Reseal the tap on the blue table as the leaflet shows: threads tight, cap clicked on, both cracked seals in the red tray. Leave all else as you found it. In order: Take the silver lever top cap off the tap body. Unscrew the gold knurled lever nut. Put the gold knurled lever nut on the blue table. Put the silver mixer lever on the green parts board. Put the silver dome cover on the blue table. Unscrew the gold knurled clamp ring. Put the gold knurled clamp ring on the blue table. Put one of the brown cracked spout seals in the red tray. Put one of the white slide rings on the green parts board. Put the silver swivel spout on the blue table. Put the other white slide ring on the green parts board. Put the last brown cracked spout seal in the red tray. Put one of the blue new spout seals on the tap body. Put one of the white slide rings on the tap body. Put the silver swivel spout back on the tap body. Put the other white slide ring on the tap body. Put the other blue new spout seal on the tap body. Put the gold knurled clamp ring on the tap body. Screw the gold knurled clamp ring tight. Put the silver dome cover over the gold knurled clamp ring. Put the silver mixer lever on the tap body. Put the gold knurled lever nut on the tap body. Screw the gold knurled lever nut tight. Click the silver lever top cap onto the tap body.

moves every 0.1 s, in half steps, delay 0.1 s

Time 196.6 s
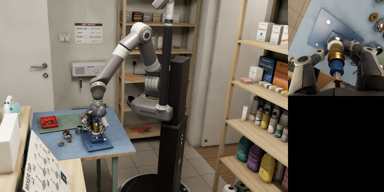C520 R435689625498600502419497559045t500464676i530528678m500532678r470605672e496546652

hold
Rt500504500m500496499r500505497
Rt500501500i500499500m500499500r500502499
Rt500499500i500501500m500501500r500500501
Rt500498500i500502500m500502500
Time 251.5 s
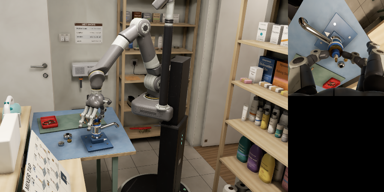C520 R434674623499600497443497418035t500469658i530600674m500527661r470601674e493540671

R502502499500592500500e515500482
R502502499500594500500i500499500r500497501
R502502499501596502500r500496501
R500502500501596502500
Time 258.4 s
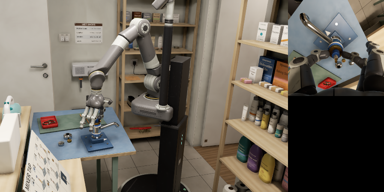C520 R434674623498600497459497409034t500469658i530599675m500527660r470602673e493540671

R500500500500500500500i500497501
R500500500500518500500
R500500500500540500500
R500500500500550500500
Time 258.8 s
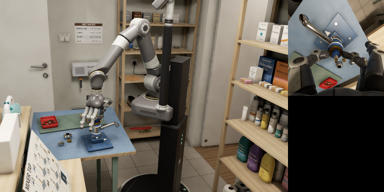C520 R434674623498600497454497411034t500469658i530596676m500527660r470599675e493540671

R500500500500552500500
R500500500498552501500
R500500500498552501500e510500490
R500500500500552500500
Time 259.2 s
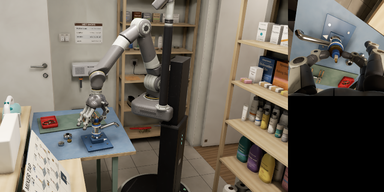C520 R434674623497600498423497436034t500469658i530595676m500527660r470598675e494540670

R500500500500552500500
R500500500500552500500
R500500500500552500500
R502500499500552500500
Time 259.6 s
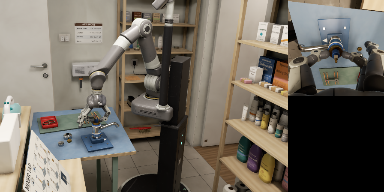C520 R434674623497600499404497472034t500470658i530595676m500527660r470598675e496540667

R502500499500552500500
R500500500500552500500
R500500500500552500500
R499500498501552502500
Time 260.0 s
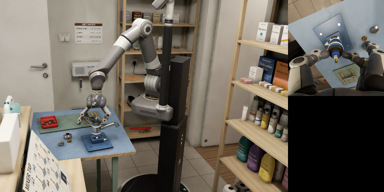C520 R434674623497600501401497513034t500470658i530595676m500527660r470598675e497540666

R499500498501554502500
R499500498500554500500
R499500498500552500500
R499500498500552500500e510502485
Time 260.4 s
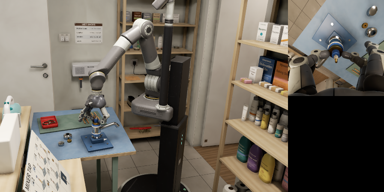C520 R434674623498600502414497552034t500470658i530595676m500527661r470598675e498541664

R499500498500554500500
R499500498501554502500
R500500500501552502500
R503500501500542500500
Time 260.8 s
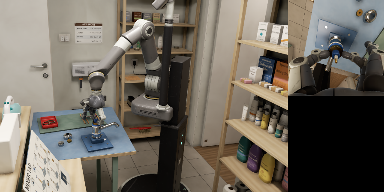C520 R434674623498600503441496581034t500470659i530595676m500527661r470598675e499541661

R500502500500528500500
R500502500500522500500
R503502501500520500500
R500500500500498500500
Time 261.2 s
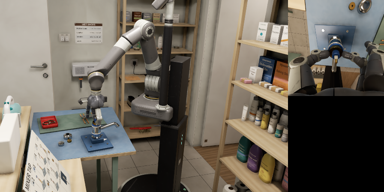C520 R434674623499600503462496592035t500469659i530595676m500527661r470598675e500542659

hold
hold
hold
hold
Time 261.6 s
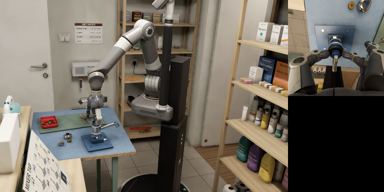C520 R434674623499600503462496593034t500469659i530595676m500527661r470598675e500542660

Rt500511494i500499500m500482491
Rt500507500i500503499m500486496r500503498
Rt500492514i500512494m500504513r500511493
Rt500461522i500517491m500538521r500519488
Rt500441516i500521486m500561516r500520486
Rt500449505i500519487m500551505r500515489
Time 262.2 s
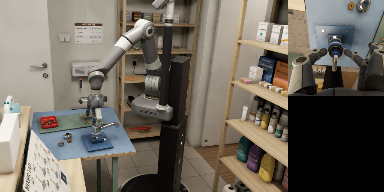C520 R434674623499600503462496592072t500451677i530608670m500547679r470612667e500542660

Rt500470496i500514489m500527497r500509492
Rt500487496m500512497
Rr500502498
R500498500t500497499
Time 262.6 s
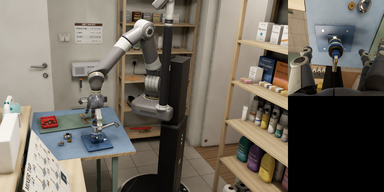C520 R434674623499600503461496592152t500410677i530624658m500588679r470621660e500542659

R501478502t500497499r500503497
R501450502t500499500r500504496
R500428500r500504496
R498418501t500503500m500497500r500504496
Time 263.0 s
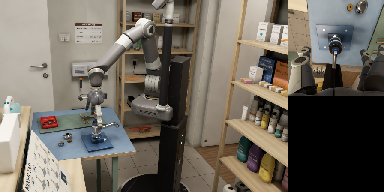C520 R434667623498600503461497592152t500407676i530624657m500591678r470621661e502540663

R481428504500484500500t500511500m500489500
R458444510500464500500t500512500m500489500
R435472516501446497500t500511499m500489499
R421494519501434497500t500509499m500490499
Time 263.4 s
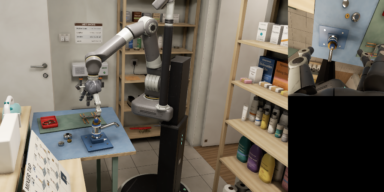C520 R427652624497600502444497583139t500418676i530624657m500580679r470620661e504538670

R415506520499430498500t500507500m500489500
R416512522499426498500t500506500m500488500
R420516522499426498500t500506500m500488500
R423534518498424501500t500507500m500488500
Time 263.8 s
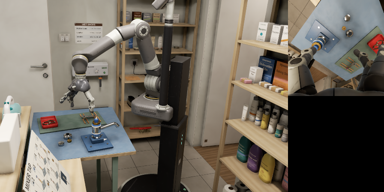C520 R409654629499600501409499541117t500426676i530624657m500566678r470620661e493542665

R425556517498420501500t500508500m500488500e433534483
R438578517500426500500t500508500m500488500
R454596512500434500500t500509500m500488500
R465602508498440501500t500509500m500489500
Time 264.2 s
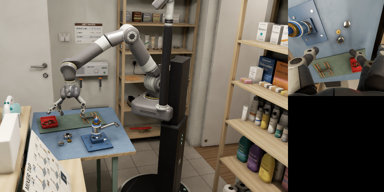C520 R394668632500600501401500483095t500434676i530624657m500552678r470620661e477550661

R474600508498444501500t500509500m500495500
R481582506498454501500t500510500m500496500
R486558503498468501500t500510500
R494530501499484503500t500510500m500498500
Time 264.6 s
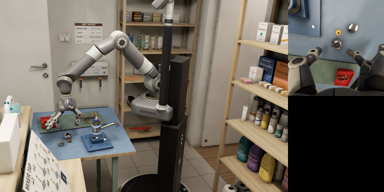C520 R388688634501600500416501447077t500444676i530624657m500544678r470620661e463559661

Rt500500499m500498500
Rt500505499i500497503m500488498r500503497
Rt500505500i500501500m500499500r500505496
R500500500500500500500t500505500
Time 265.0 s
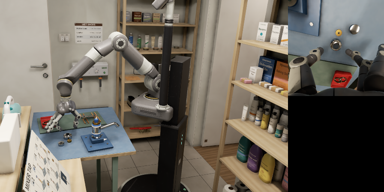C520 R388690634500600500418500443065t500450676i530624658m500538677r470619662e461561661

R500508500t500501500i500501499m500503501
R499532503t500503500m500503500r500504496
R499556503500502500500
R498562501i500502498
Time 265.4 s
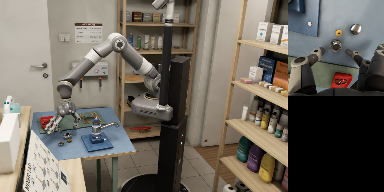C520 R388695634500600500418500443064t500453676i530623659m500541678r470622659e460563660

R500552500t500501500r500504496
R501528502
hold
hold
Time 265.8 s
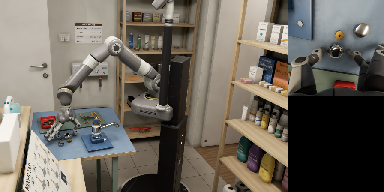C520 R387704634500600500417500444064t500455676i530623659m500542678r470622660e455568658

R502500499t500505500i500502498m500495501r500503497
hold
Rt500505500m500495500
Rt500505500m500495500
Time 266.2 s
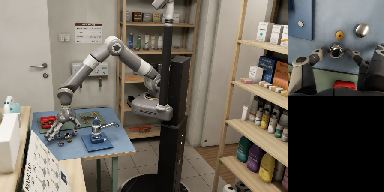C520 R387704634500600500417500444058t500458676i530622659m500540678r470621660e456568659

Rt500505500m500494500
Rt500505500m500495500
Rt500505500m500495500
Rt500501500m500498500
Rt500506499i500501499m500490498r500502498
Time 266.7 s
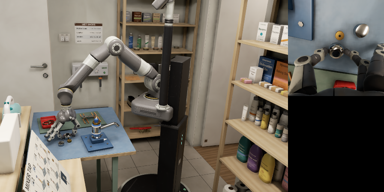C520 R388704634500600500417500444049t500463676i530622659m500536678r470621661e456568659

Rt500510497i500497502m500482495r500498501
Rt500514496i500493506m500477493r500495504
Ri500492506m500479494r500493505
Rt500514496i500494504m500478494r500495504
Ri500495503r500497502
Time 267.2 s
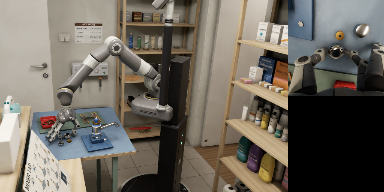C520 R388704634500600500417500444046t500465676i530614666m500534678r470612667e456568658

Ri500493504
R500496500i500492505r500500499
R500486500i500492505r500501499
R500474500i500493504
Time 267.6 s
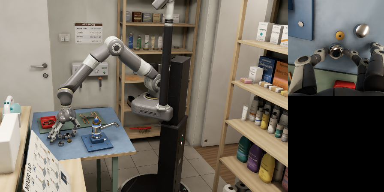C520 R388704634500600500417500444045t500465675i530606671m500534678r470606672e456568659

R500466500
R500458500500502500500
R508440498500510500500t500513497i500498501
R519420496500516500500e547460501
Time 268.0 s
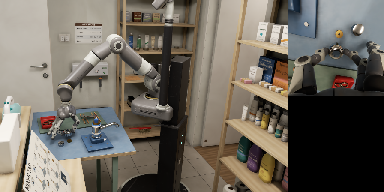C520 R388697634500600500417500444045t500465675i530600674m500534678r470603673e459564660

R525404495500522500500
R527396494502524499500
R528394493501526497500
R538400490501530497500
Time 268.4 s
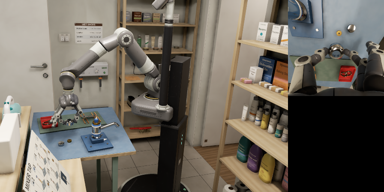C520 R392676633499600500409499458045t500465675i530599675m500534678r470603673e471554662

R558414485502536499500
R579434481502540499500
R595460476501544497500
R602484477501546497500
